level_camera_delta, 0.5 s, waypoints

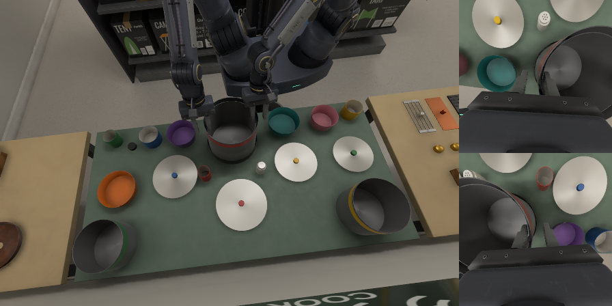R -124 669 391, 7 97 -25, -98 1 -21, 32. L 79 666 433, 3 97 -26, -98 -2 -20, 33. Base. Camera 831, -4 92 40, 100 4 0

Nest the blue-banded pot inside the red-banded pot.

R499503499499501501498 L502505500500499498498 B500500500
